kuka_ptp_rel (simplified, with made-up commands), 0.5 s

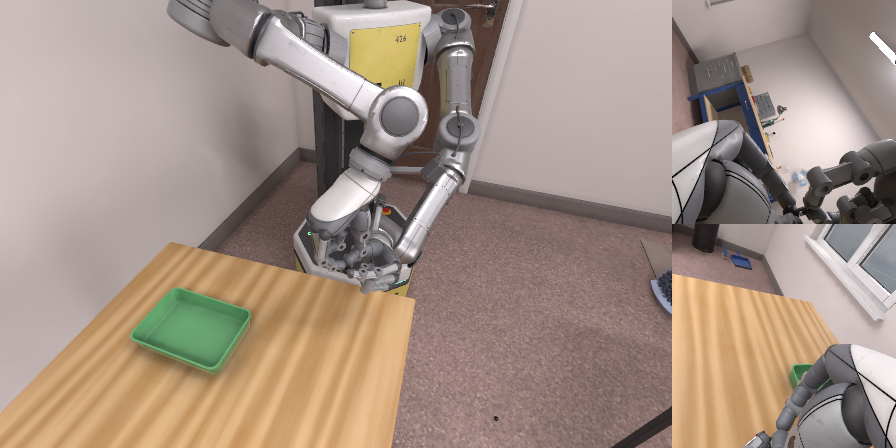R joints 106 65 -113 105 83 -86 143, 676 -376 875, 7 6 -100, 10 -99 -5, 0, tips 18 43 122, 20 60 124, 7 47 76, -11 44 68. L joints 69 -11 -89 34 -68 -50 -108, 676 -367 854, 25 -89 38, -96 -27 -1, 0, tips 17 -39 134, 18 -61 135, 7 -49 68, -11 -47 60. Torso joints 544. Camera 1016 -536 1273, -70 30 -64, 40 92 -1

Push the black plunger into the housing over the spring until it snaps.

R: PTP_REL {A1 -0.14, A2 -0.10, A3 0.00, A4 0.07, A5 -0.09, A6 0.06, A7 0.20}
R: SET_middle({middle_x 0.0, middle_y 0.1, middle_z -2.6})
R: SET_ring({ring_x 0.0, ring_y 1.0, ring_z -2.4})
L: GRIP(0.0)
